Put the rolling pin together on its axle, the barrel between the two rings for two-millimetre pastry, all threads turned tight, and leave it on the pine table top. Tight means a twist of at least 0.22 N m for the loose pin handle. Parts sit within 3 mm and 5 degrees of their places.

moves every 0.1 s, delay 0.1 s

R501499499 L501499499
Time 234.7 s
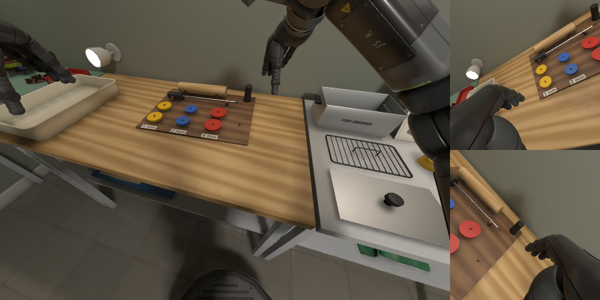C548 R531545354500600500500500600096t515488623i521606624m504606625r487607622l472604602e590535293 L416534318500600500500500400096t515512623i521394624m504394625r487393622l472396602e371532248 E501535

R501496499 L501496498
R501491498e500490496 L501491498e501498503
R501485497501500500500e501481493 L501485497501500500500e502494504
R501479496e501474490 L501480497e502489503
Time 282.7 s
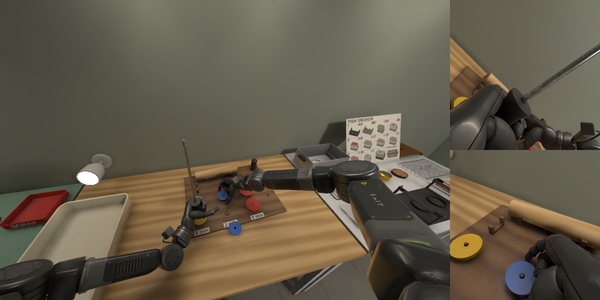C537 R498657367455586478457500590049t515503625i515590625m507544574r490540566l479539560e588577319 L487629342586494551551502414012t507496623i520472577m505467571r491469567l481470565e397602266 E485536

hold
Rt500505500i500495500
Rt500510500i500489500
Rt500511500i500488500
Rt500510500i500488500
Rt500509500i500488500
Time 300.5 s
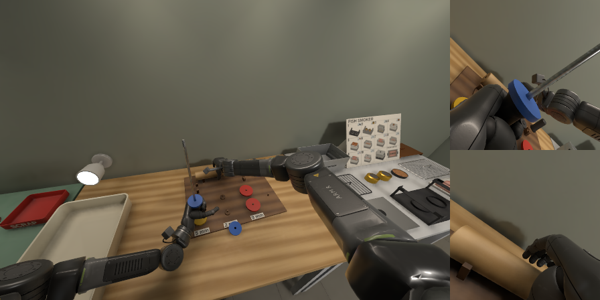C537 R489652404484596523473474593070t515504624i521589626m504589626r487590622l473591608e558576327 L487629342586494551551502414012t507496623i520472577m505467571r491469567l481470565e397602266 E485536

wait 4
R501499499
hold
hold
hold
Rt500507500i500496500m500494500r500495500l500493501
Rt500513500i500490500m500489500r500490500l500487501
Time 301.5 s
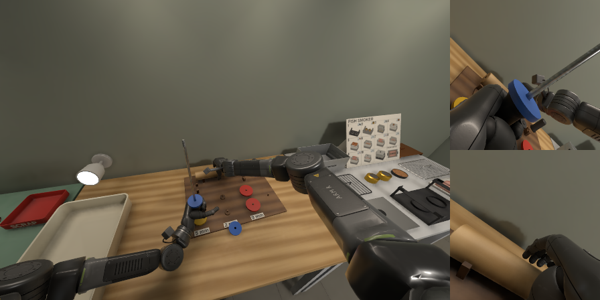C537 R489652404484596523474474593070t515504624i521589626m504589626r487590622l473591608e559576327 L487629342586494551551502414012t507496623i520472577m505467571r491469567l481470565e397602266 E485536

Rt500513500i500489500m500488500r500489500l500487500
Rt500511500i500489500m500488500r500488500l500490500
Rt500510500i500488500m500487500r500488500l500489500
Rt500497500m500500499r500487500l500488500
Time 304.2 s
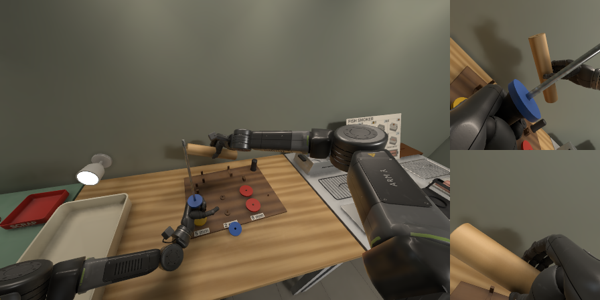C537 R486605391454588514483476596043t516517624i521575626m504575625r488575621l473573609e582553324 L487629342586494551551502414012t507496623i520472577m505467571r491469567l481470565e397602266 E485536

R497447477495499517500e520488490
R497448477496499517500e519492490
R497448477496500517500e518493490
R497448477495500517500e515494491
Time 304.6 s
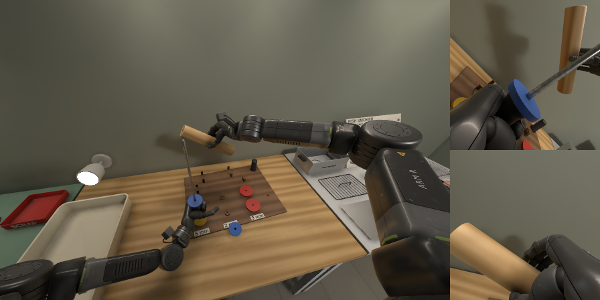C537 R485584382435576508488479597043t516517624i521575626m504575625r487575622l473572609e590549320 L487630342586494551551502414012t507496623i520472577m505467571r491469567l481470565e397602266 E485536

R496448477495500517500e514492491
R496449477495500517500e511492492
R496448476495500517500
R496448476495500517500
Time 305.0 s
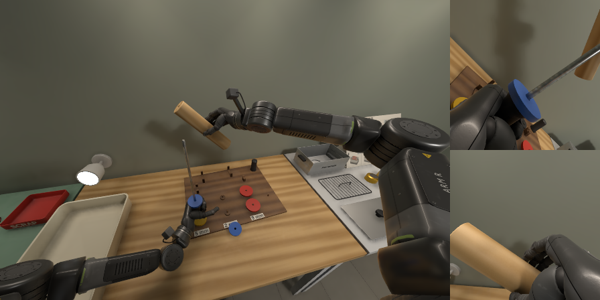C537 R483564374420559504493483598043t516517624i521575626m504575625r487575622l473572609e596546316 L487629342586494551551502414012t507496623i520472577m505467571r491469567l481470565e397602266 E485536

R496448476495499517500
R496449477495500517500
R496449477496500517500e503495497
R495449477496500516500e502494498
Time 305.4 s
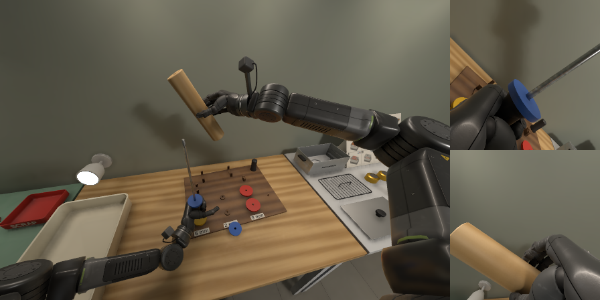C537 R481543365408539501496489599043t515517624i521575626m504575625r487575622l473572609e599545314 L487629342586494551551502414012t507496623i520472577m505467571r491469567l481470565e397602266 E485536

R495449475496500517500e500494499
R493454470495500517500
R492462464495500517500
R490478457496499514500t500527494m501490497
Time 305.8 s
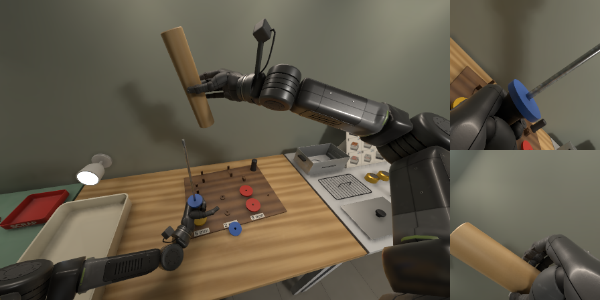C537 R479523355402517499498494600043t515517624i521575626m504575625r487575622l473572609e599543314 L486629342586494551551502414012t507496623i520472577m505467571r491469567l481470565e397602266 E485536

R490492454497499512500
R491501458498500508500
R493503467498500506500
R495502479499500504500
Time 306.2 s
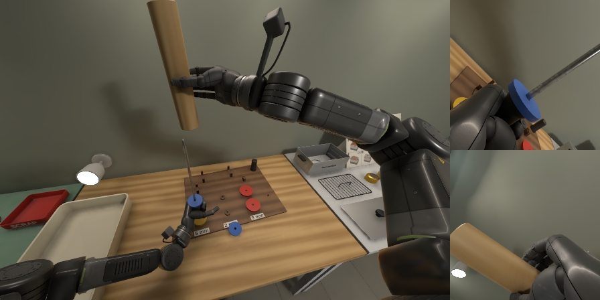C537 R476518339400501499499498600043t515516624i521575626m504575625r487575622l473572609e596547316 L487629342586494551551502414012t507496623i520472577m505467571r491469567l481470565e397602266 E485536

R497502488e493510505
R498499494e495511505
R499499496e496510504
Re497505502
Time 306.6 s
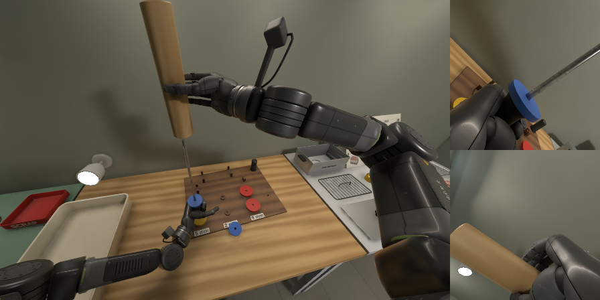C536 R475519334400498499499499600043t514516624i521575626m504575625r487575622l473572609e594551319 L486630342586494551551502414012t507496623i520472577m505467571r491469567l481470565e397602266 E485536

hold
hold
hold
hold
hold
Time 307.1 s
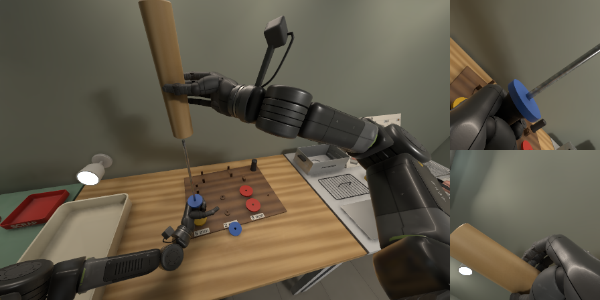C537 R475519333400498499499499600043t514516624i521575626m504575625r487575622l473572609e593552319 L487629342586494551551502414012t507496623i520472577m505467571r491469567l481470565e397602266 E485536

R499503499500500501500
R499507499500500502500
R499508499500500503500e497520503
R499505499501500502500e496518503
R499504499t502528493i499487497e496514502
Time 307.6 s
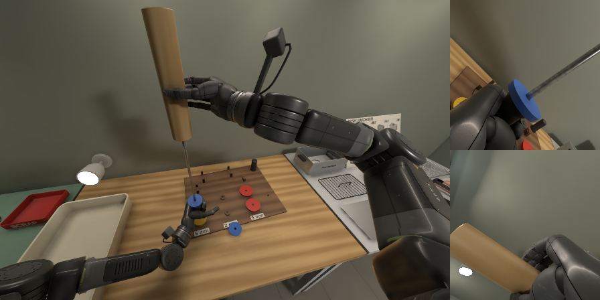C537 R474522334400495499499500600043t514516624i521575626m504575625r487575622l473572609e592555319 L487629342586494551551502414012t507496623i520472577m505467571r491469567l481470565e397602266 E485536

R500503498e496510501
R500502498e497510501
R500503498e497511501
R500503499
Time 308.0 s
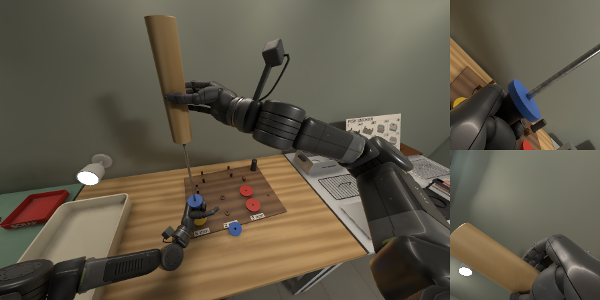C537 R474524334400495499499499600043t515516624i520575625m504575625r487575622l472572609e591561320 L487630342586494551551502414012t507496623i520472577m505467571r491469567l481470565e397602266 E485536

R500504499
hold
hold
hold
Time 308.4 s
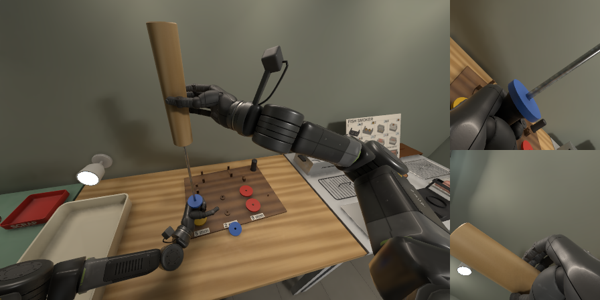C537 R474525334400495499499499600043t515516624i520575625m504575625r487575622l472572609e591563320 L487630342586494551551502414012t507496623i520472577m505467571r491469567l481470565e397602266 E485536

hold
R499509498
R499520498e500523498
R499534498e500537495
R500540498
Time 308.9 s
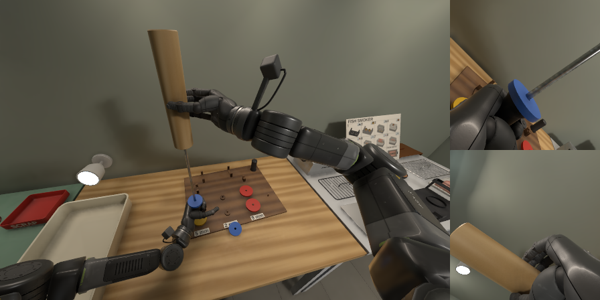C536 R474529334400495499499499600043t515516624i520575625m504575625r487575622l472572609e591567320 L487630342586494551551502414012t507496623i520472577m505467571r491469567l481470565e397602266 E485536

R500545499e503544487
R500546499e503546483
R499547498
R499548498
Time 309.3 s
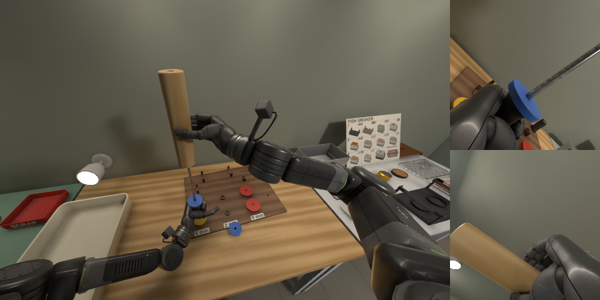C537 R474546334400495499499499600043t515516624i520575625m504575625r487575622l472572609e592583315 L487629342586494551551502414012t507496623i520472577m505467571r491469567l481470565e397602266 E485536

R499547498
R500547499e503540472
R500547499
R500546499
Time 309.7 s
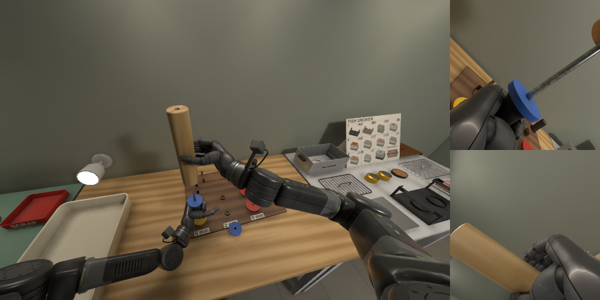C537 R474565334400495499499499600043t515516624i520575625m504575625r487575622l472572609e593599305 L486629342586494551551502414012t507496623i520472577m505467571r491469567l481470565e397602266 E485536

R499542499
R499536499t503527494r500498500
R499527498
R500519498e498515483
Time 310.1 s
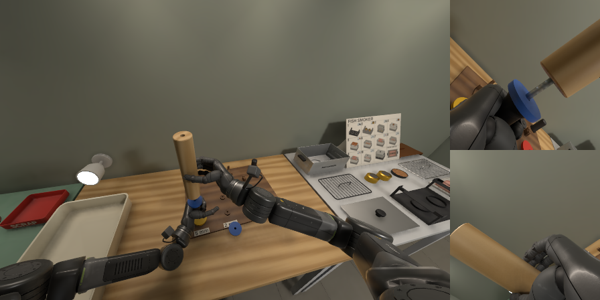C537 R474583334400495499499499600043t515516624i520575625m504575625r487575622l472572609e594611294 L486629342586494551551502414012t507496623i520472577m505467571r491469567l481470565e397602266 E485536

R500512499e498511487
R500509499
hold
hold
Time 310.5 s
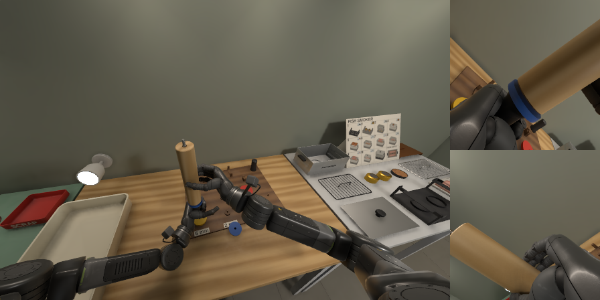C536 R474589334400495499499499600043t515516624i520575625m504575625r487576622l473572609e593616289 L486629342586494551551502414012t507496623i520472577m505467571r491469567l481470565e397602266 E485536

hold
R500499499t501514498i500494499m500495499r500499500l500499500
Rt499500500i500499500m500499500r500499500l500501500
Rt500499500i500501500m500501500r500501500
Rt500499500i500502500m500502500r500502500l500502500
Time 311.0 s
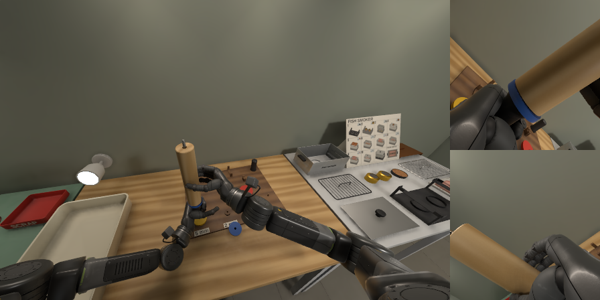C536 R474590334400495499499499600046t514514624i520575626m504575626r487575622l473573609e593616288 L486630342586494551551502414012t507496623i520472577m505467571r491469567l481470565e397602266 E485536

Rt501499500i500503500m500503500r500503500l500503500
Rt501498500i500503500m500503500r500504500l500503500
Rt501493500i500508500m500508500r500508500l500512500
Rt500492500i501509500m500509500r500510500l500512501
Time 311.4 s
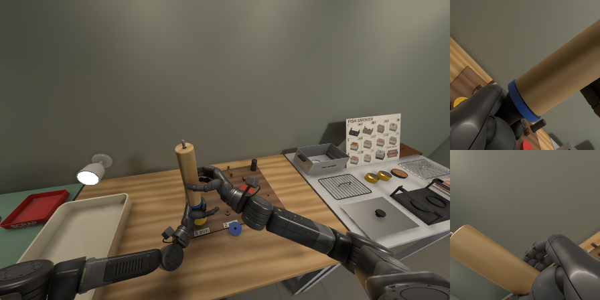C536 R474590334400495499499499600051t515512624i520579626m504579626r487579622l473576609e593616289 L486630342586494551551502414012t507496623i520472577m505467571r491469567l481470565e397602266 E485536

Rt500494500
Rt500498500l501502500
Rl500502499
hold
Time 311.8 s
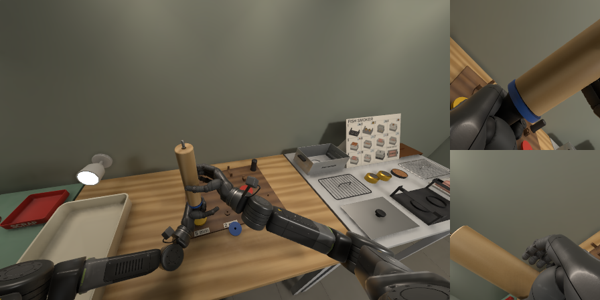C536 R474590334400495499499499600066t515506625i521587626m504587626r487588622l473587610e593616289 L486630342586493551551502414012t507496623i520472577m505467571r491469567l481470565e397602266 E485536

R506499499
R518500499
R533501499501499499500
R544503499502498498500
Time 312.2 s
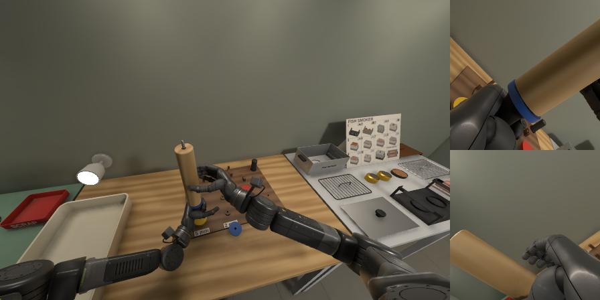C537 R479590334400495499499499600066t515506625i521587626m504587626r487588622l473590609e596615287 L487630342586493551551502414012t507496623i520472577m505467571r491469567l481470565e397602266 E485536

R544505498505496496500
R535506497510493493500
R523508497513491490500
R516509498514490489500
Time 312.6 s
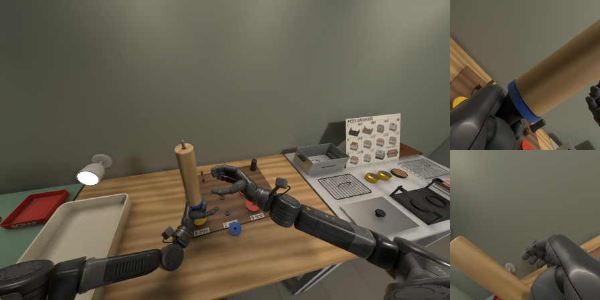C536 R494593334400503492492490599066t515506625i521587626m504587626r487588622l473590609e611605280 L486629342586493551551502414012t507496623i520472577m505467571r491469567l481470565e397602266 E485536

R513509498514490489500
R513509497514491490500
R513509496514491489500
R513509496514490489500
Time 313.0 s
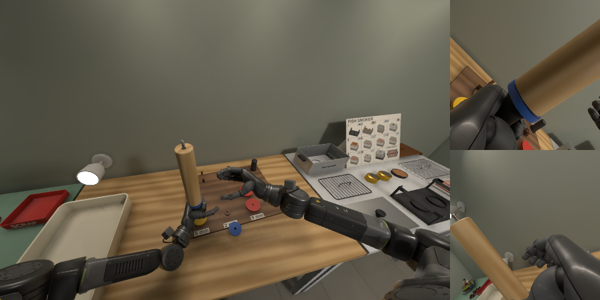C537 R500597332404519481476474594066t515506625i521587626m504587626r487588622l473590609e618596280 L486630342586493551551502414012t507496623i520472577m505467571r491469567l481470565e397602266 E485536

R513508496513490489500
R512508497513490489500
R512508497514490489500
R512509496514490489500
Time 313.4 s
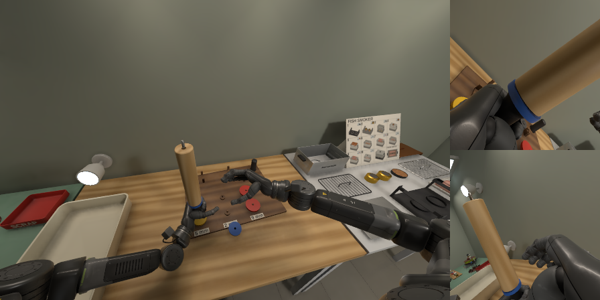C536 R505602331411538474459462583066t515506625i521587626m504587626r487588622l473590609e622587282 L486629342586493551551502414012t507496623i520472577m505467571r491469567l481470565e397602266 E485536

R512509495514490489500
R512508495514491489500
R512508496514491489500
R512508495514490490500
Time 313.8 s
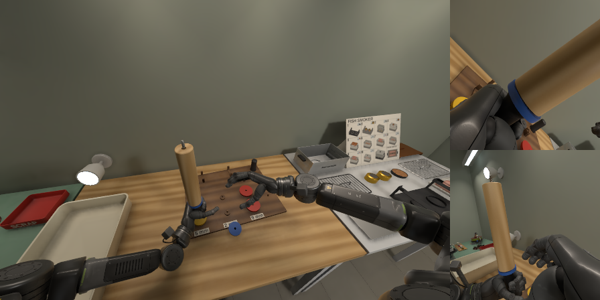C536 R511606330422555472443455569066t515506625i521587626m504587626r487588622l473590609e623581282 L486630342586493551551502414012t507496623i520472577m505467571r491469567l481470565e397602266 E485536

R512509495513490489500
R511509495514490489500
R511508495514490489500
R511509495514490489500
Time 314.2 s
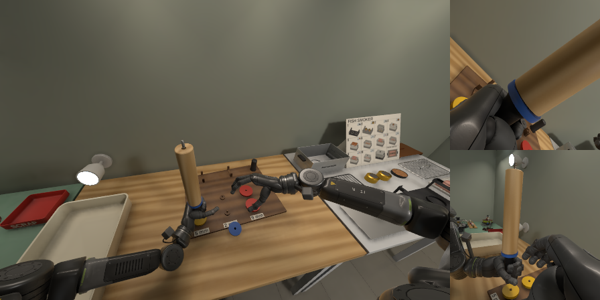C536 R516611328434571474428452551066t515506625i521587626m504587626r487588622l472590609e625577283 L486629342586493551551502414012t507496623i520472577m505467571r491469567l481470565e397602266 E485536

R512508495513491489500
R512509495514490489500
R512509494514490489500
R511509494514490489500
